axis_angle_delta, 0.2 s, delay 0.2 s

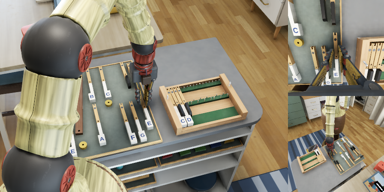R 584 -182 763, 0 1 -100, 28 -96 -1, 17. Base. Camera -278 -196 1754, 66 1 -75, 2 -100 1

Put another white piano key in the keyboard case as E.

position: 0.0 0.0 -0.6; rotation: -0.58 -0.82 0.03 0.4; gripper: 0.0
base: 0.0 0.0 0.0
